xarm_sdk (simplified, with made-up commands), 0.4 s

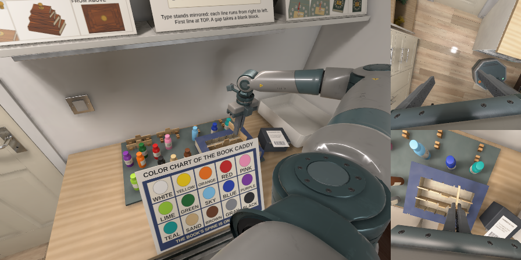R 406 -636 132, 1 0 -100, -28 -96 -1, 3. L 435 545 333, 0 0 -100, 0 -100 0, 128. Base. Head -45 42. Camera 111 -59 696, 52 -53 -67, -71 -71 0
right.set_servo_cartesian([405.6, -636.1, 132.4, -179.7, -0.3, -16.1])
right.set_gripper_position(23)
left.set_servo_cartesian([434.8, 545.1, 332.6, 180.0, 0.1, 0.0])
left.set_gripper_position(850)
base.move(0.0, 0.0, 0.0)
head.move(-45.0, 41.9)

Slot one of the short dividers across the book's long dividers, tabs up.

right.set_servo_cartesian([389.5, -648.3, 91.2, -179.9, -0.4, -24.7])
right.set_gripper_position(1)
left.set_servo_cartesian([435.6, 544.8, 332.5, 180.0, 0.1, 0.0])
base.move(0.1, 0.1, 0.0)
